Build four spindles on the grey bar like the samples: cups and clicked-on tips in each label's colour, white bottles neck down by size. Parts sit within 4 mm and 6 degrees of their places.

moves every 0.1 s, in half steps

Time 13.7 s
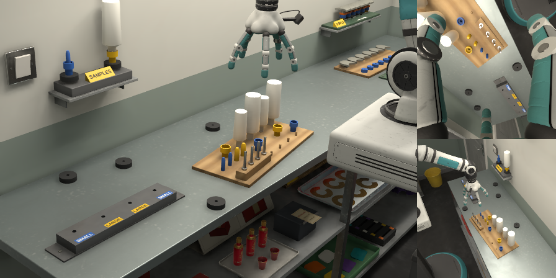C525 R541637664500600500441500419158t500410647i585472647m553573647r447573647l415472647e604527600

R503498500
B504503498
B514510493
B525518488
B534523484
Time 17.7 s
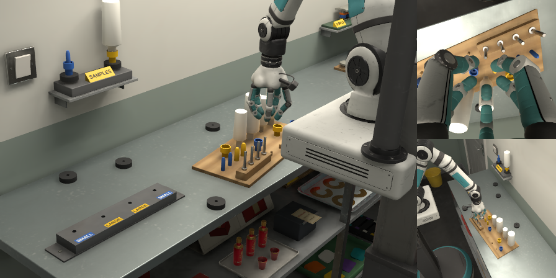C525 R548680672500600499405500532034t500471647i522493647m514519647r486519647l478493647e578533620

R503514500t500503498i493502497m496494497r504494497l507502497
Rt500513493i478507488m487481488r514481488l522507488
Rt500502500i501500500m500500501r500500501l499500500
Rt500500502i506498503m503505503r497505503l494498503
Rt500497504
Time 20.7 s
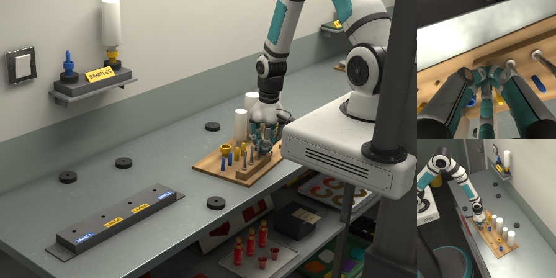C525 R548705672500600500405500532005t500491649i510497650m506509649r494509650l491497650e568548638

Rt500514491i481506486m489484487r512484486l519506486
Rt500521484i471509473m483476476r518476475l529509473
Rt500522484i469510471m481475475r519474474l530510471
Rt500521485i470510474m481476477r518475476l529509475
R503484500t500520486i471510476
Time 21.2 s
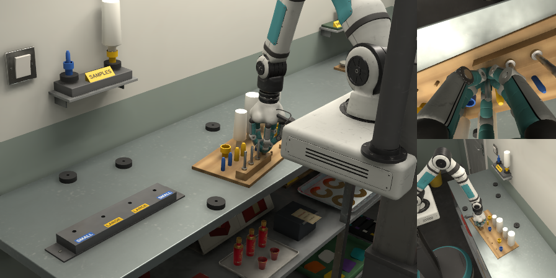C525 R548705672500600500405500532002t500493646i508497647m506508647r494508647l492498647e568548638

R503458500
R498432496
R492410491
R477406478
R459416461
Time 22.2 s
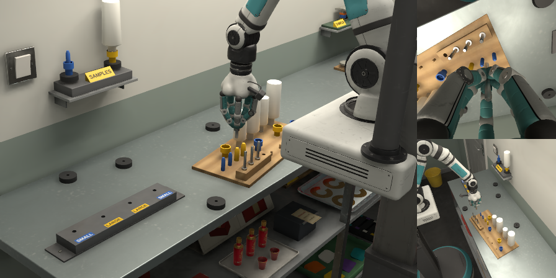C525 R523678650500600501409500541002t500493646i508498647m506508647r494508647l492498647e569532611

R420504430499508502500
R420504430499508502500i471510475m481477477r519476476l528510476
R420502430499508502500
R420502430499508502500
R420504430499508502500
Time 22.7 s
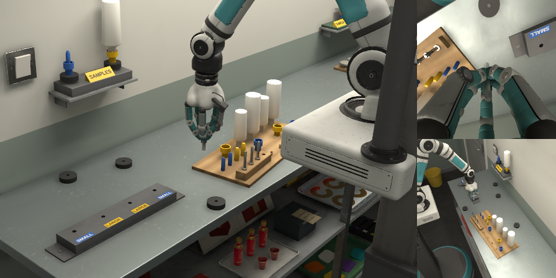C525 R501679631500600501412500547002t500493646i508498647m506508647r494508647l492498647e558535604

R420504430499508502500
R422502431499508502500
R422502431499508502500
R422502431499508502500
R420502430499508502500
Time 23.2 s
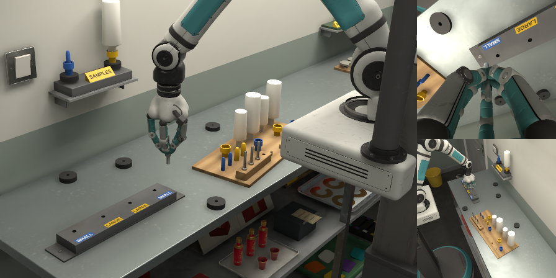C525 R478680611500600501416500554002t500493646i508498647m506508647r494508647l492498647e546541597

R422502431499508502500
R422500431499508502500
R422500431499508502500
R422502431499508502500
R422502431499508502500t500519487i471511475m480478477r520476476
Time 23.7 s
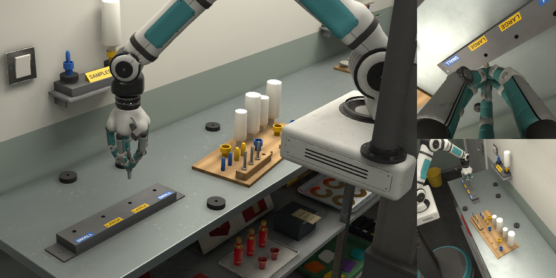C525 R455681592500600500421500561002t500493646i508498647m506508647r494508647l492498647e534551588

R430508437499508502500
R440520447499506502500
R458536463499504502500
R478548479
R492542491
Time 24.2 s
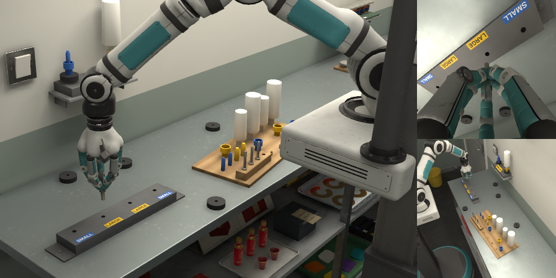C525 R442691581500600500423500564002t500493646i508498647m506508647r494508647l492498647e523564582

R498522499
R503506500
hold
hold
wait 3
R503496502
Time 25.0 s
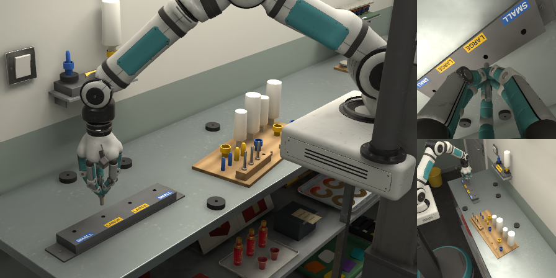C525 R442693580500600500423500564002t500493646i508498647m506508647r494508647l492498647e522566582

hold
hold
R504498501
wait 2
R503498500t500518488i471511474m480478477r521476475
R503504500
R503508500
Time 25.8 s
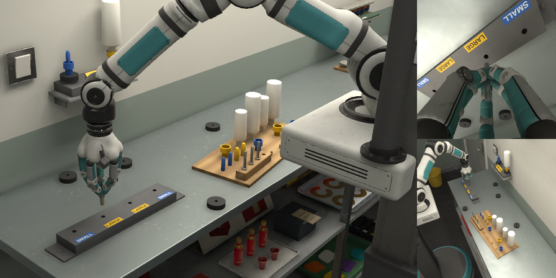C525 R442693581500600500423500564002t500493646i508498647m506508647r494508647l492498647e522566582

R504510501
R504508501
R504508501
R503508500
R503508500
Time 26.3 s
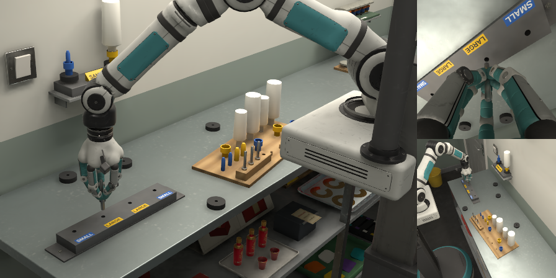C525 R442697581500600500423500564002t500493646i508498647m506508647r494508647l492498647e521568582

R503508500
R503508500
R503508500
R503508500
R503508500
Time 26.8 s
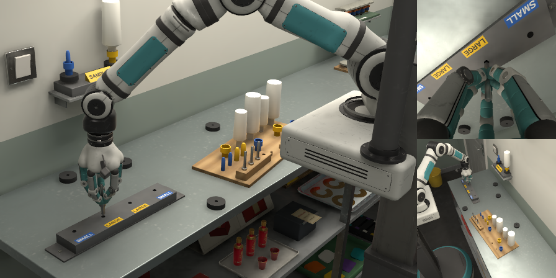C525 R442700581500600500423500564002t500493646i508498647m506508647r494508647l492498647e520570582

R504508501
R503508502
R502508504
R503508502
R504508501
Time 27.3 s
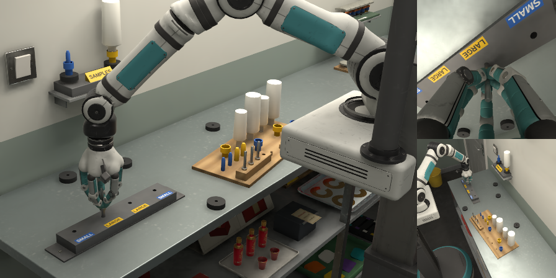C525 R442703581500600500423500564002t500493646i508498647m506508647r494508647l492498647e519572582

R504508501t500517489m479478477l528510477
R503508500
R503508500
R504508498
R506508499
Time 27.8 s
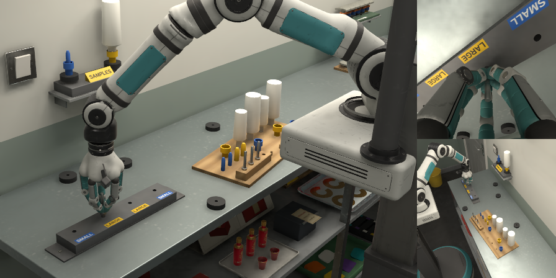C525 R442706581500600500423500564002t500493646i508498647m506508647r494508647l492498647e518574582

R504508501t500510495i483507488m487487489r513485488l517506489
R504508501t500501499i498501499m499499499r501498499l502501499
R503504500t500499500i501500500m500501500r500501500l499500500
Rr500501500
Rt500500499i500500499m500500499r500500499l500500499
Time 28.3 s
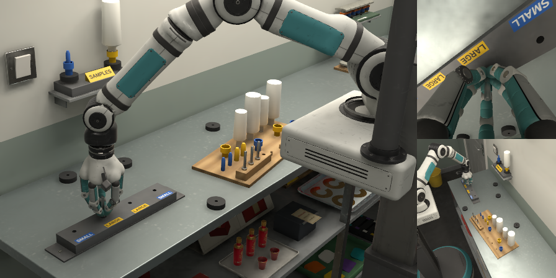C525 R442707581500600500423500564006t500491647i510497648m507510647r493510648l490497648e518575582

Rt500499499i500500499m500500499r500500499l499500499
Rt500496499i504499499m502503499r498503499l496499499
Rt500490499i509497499m505507499r495506499l491497499
Rt500488500i512496499m507510499r493510499l489496499
Rt500491501i508497500m505507500r495506500l492497500
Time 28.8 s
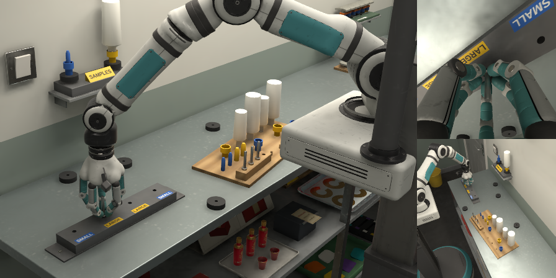C525 R442708581500600500423500564020t500482646i517495646m511515646r489515646l484495646e517575582

Rt500496501m502503501
Rm500500501r500500501
hold
R504486501
R504464501
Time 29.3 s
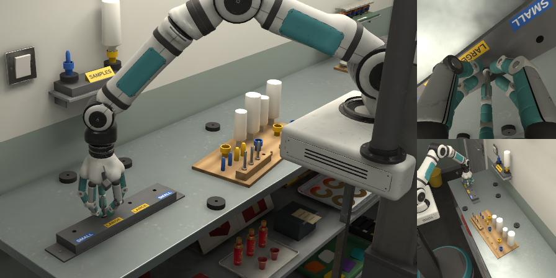C525 R443706581500600500423500564028t500478647i521493646m513518647r487518647l480494646e518574582

R504440501
R503424502
R516420509
R535432524
R555448539
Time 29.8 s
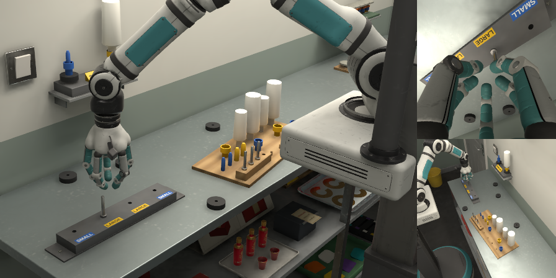C525 R448687584499600500423500564028t500478647i521493646m513518647r487517647l479494646e526561584

R573464553501502498500
R581478559501504498500
R584488561500504500500
R586492562500504500500
R587492561
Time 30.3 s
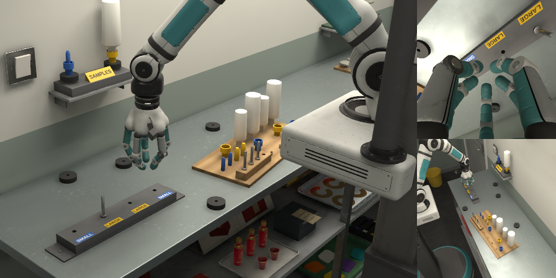C525 R470683601499600500425500566028t500478647i521493646m513518647r487517647l479494646e538547591

R585492560501502498500
R584494561501504498500
R586494562
R587492561500504500500
R585492560
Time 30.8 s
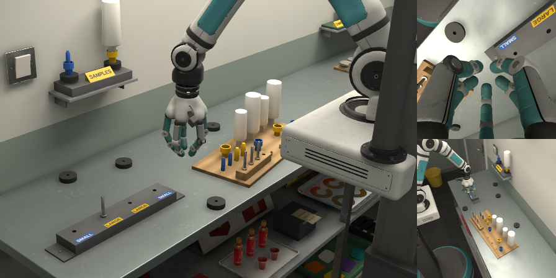C525 R493681618499600500427500569028t500478647i521493646m513518647r487517647l479494646e551538598

R585494560501502498500
R584494561501502498500
R586494562501504498500
R586494562500504500500
R585496560500504500500
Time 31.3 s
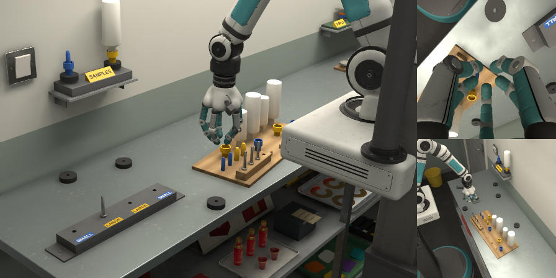C525 R516680635499600499429500571028t500478647i521493646m513518647r487517647l479494646e563533605

R583504560501504498500
R578518556
R563532545
R539544527
R519542512
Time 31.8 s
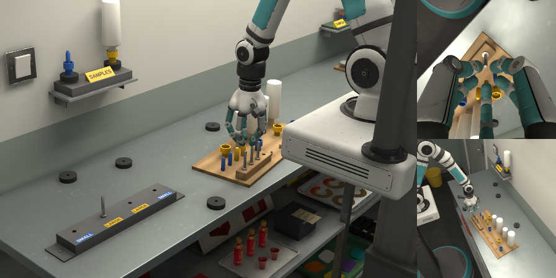C525 R532688646500600500430500572028t500478647i521493646m513518647r487517647l479494646e567534614

R508524503
hold
hold
R502498501
hold
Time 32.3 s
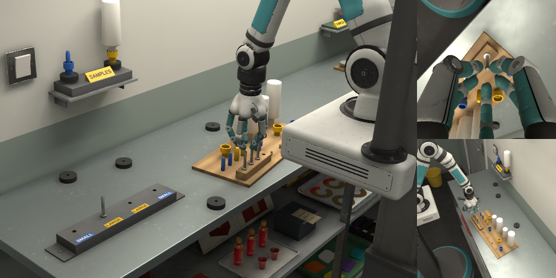C525 R533690647500600500430500572028t500478647i521493646m513518647r487517647l479494646e565536616

hold
hold
hold
R501500498
hold
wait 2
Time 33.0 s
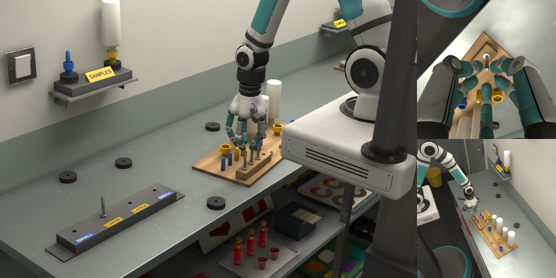C525 R532690647500600500430500572028t500478647i521493646m513518647r487517647l479494646e565536616

R503524500
R502548497
R501558498
R503552500t500502500i499500500m499499500r502498499l501500500
R504538498t500505500i496501500m497496500r504495499l504501500
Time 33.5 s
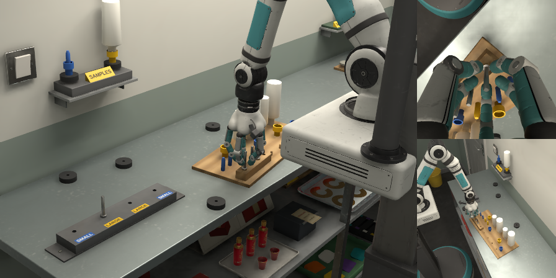C525 R532703646500600500430500572026t500479647i520493646m513518647r488517647l480494646e557543623

R503522500t500505500
R503508500t500505500i496501500m497496500r503496500l504501500
Rt500505500i496501500m497496500r503496500l504501500
Rt500505500i496501500m497496500r503496500l504501500
Rt500505500i496502500m497495500r503496500l504501500
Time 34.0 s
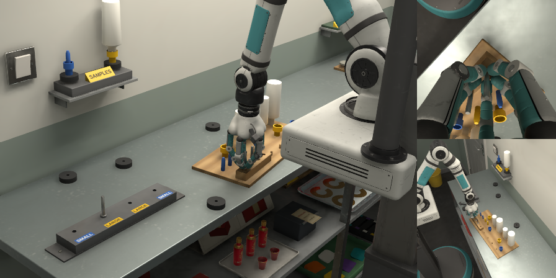C525 R532705646500600500430500572011t500487647i515495647m508512647r493510647l485495647e555546625

Rt500506500i495502500m497495500r503496500l505502500
Rt500506500i495502500m497495500r503496500l505502500
Rt500503500i495501500m496495500r503496501l505502500
Rt500500499i494502499m497496500r500499499l506502499
Ri492502501m499498498l508502501
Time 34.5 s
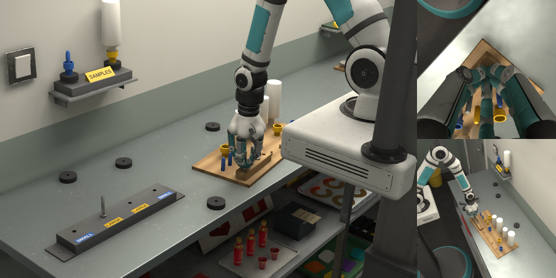C525 R532705646500600500430500572006t500489648i510497648m506509649r494509648l489497648e555545624

Rt500504498i492503501m497495497r503495497l509503500
Rt500513494i487504491m490486490r510486491l513504490
Rt500520489i476508478m484478482r517477483l524508479
R502486501t500518489r515479483
R502462501i477508481m485479483l521507483
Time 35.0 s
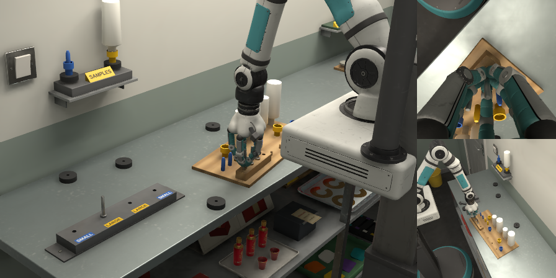C525 R532703646500600500430500572002t500491647i509497647m505508648r495507648l492497647e556545624

R498438496i478508483
R490418490l520507485
R473420479t500519487i476509480m483477480r516478481l523508482
R451438468t500521486i473510478m482475478r518476479l525508480
R431462458500498500500t500523484i471511475m480473474r519474475l527509477
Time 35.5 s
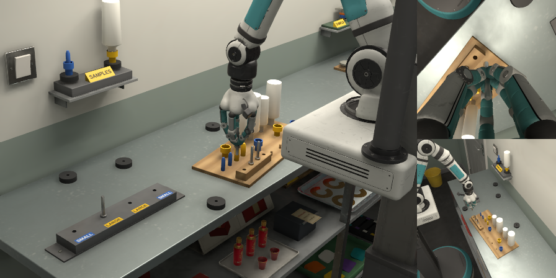C525 R524685641500600501430500571002t500492647i509497647m505508648r495507648l492498647e565534611

R422484451500496500500
R417496444499494502500m481473475
R415500443
R417500444499496502500
R417500444
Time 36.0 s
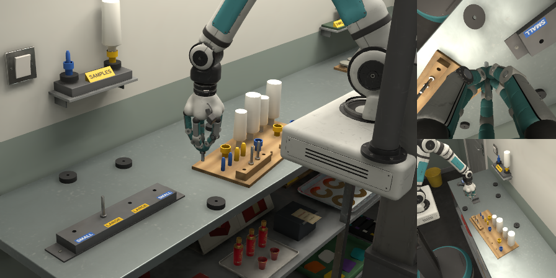C525 R500684625500600501427500568001t500492647i509497647m505508648r495507647l492498647e555537603

R417500444500498500500
R417498444499496502500
R417498444499496502500t500517489i478510483m485479483r515480483l520507486
R417500447499496502500t500519488i476511481m484477481r517479481l521507484
R415500446499496502500t500517489i479510483m485479483r515481483l519506486
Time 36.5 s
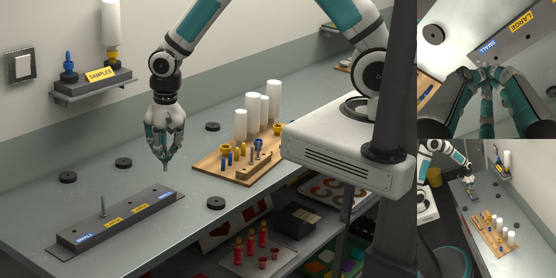C525 R475684610500600500425500566002t500492647i509497647m505508648r496508648l492498647e542544596

R417498444499496502500t500518489i477510482m484478481r516479482l520507485
R424506448499496502500t500517490i478510483m485479483r515480484l519507486
R435522456t500519488i476511481m483477480r517478481l521508484
R455536471t500521486i473512478m482475477r518476478l524508481
R476548485t500519487i475511479m483476479r517477479l522508483
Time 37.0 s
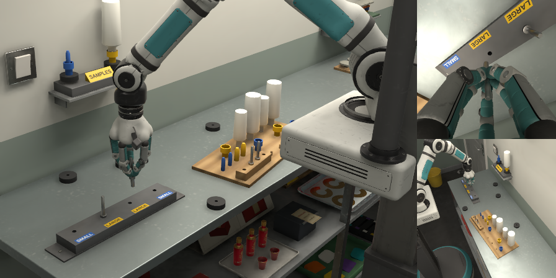C525 R457691598500600500423500564002t500492647i509497647m505508648r495508648l492498647e531555591

R492542494t500521486i473511478m482474477r519475477l524508481
R500522497t500519488i476511481m484477481r517478481l521507484
Rt500517489i478510482m485479482r516479482l519507486
R504498501i479510483r515480483l518507487
hold
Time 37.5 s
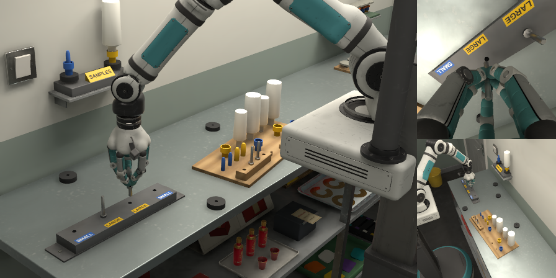C525 R457696598500600500423500564002t500492647i509497647m506508648r496508648l492498647e527559591

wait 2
R503500500
R503504500502498501500
R503508500503498502500
R503508500502500504500
R503508500
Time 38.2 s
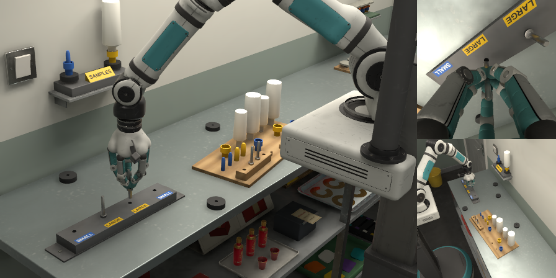C525 R456697598498600501423498564002t500492647i509497647m506508648r496508648l492498647e527560590

R504508501500500503500
R504510501502500504500
R504510501
R503508500503500502500t501517489i479511483r516479482
R500506503
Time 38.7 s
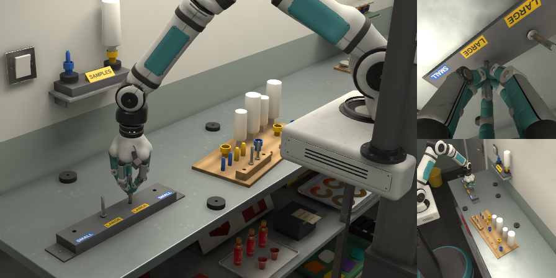C525 R457701598496600503423495564002t500492647i509497647m506508648r496508648l492498647e526561590

R502508504
R503508502
R503508500t501517490m484478482l517507488
R503508500
R504510501
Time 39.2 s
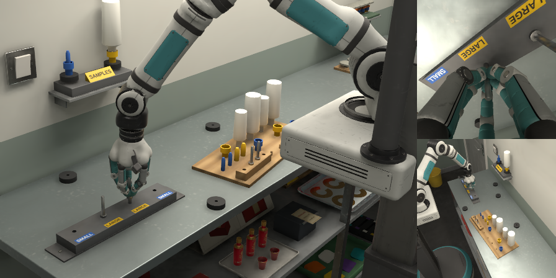C525 R457704598495600503423494564002t500492647i509498647m506508648r496508648l492498647e525562590

R503508500
R502508501
R503508500
R503508500t501510494i486506491m490486490r510487490l511504493
R503506500t500502499i498501499m498498499r502498499l502501499
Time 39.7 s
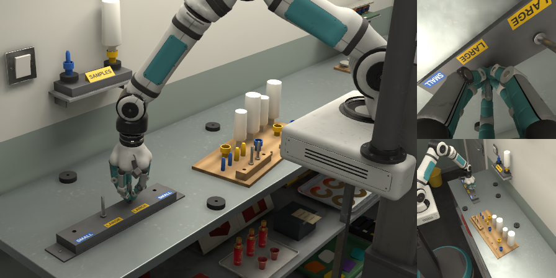C525 R457707598495600503423494564002t500492647i509498647m506508648r496508648l491498647e523564590

R504504501t500499500i501500500m500501500r500501500l499500500
Ri501500500m500501500
R502502501t500499499m500500499r500500499
Ri501500499m500500499r500500499l499500499
Rt500496499i503499499m502502499r498503499l496499499
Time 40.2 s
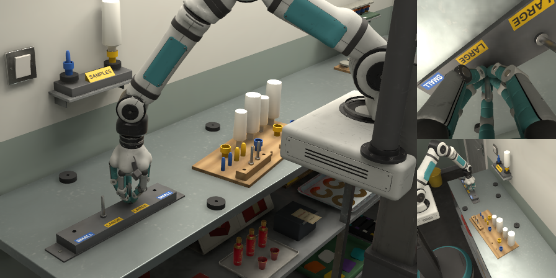C525 R457708598495600503423494564007t500489647i512498648m507510649r494510648l490497647e523565590

Rt500493499i507497499m504505499r496505499l493497499
Rt500489499i510496499m505507499r494506499l491496500
Rt500491500m505507499r494506499l492497500
Rt500495500i504498500m503504499
hold
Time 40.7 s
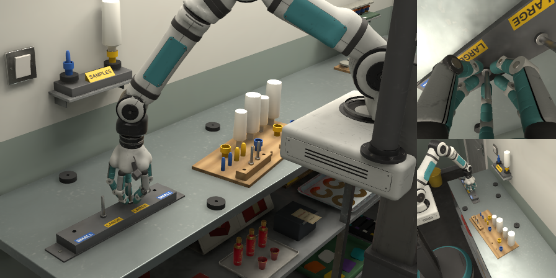C525 R456708598495600503423494564026t500478646i521494646m512517647r488516646l480494646e523565590

Rr499501500
R503488500
R503466500
R504444501
R506426502
